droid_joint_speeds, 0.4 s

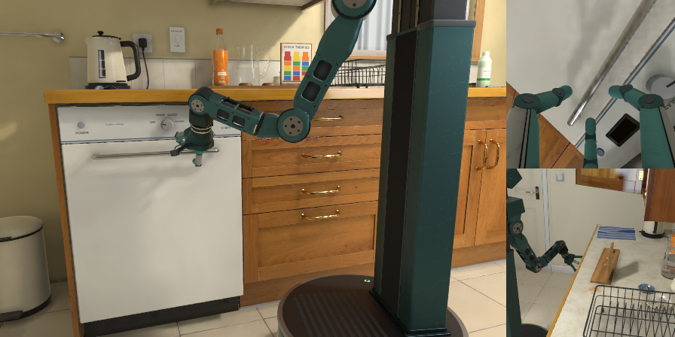R joints 16 19 93 -23 -98 56, 502 -287 716, 19 -90 -40, 8 -39 92, 65, tips 0 -41 152, 35 20 153, -35 20 153. Torso joints 485. Base. Camera 440 983 890, -10 -98 -19, -99 11 -1

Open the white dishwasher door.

[0.07, 0.04, -0.12, 0.02, 0.10, -0.03, 0.63, 0.000, 0.012, 0.002, -0.011, -0.008, 0.000, 0.011, -0.008, 0.000, 0.000, 0.000, 0.000, 0.000]
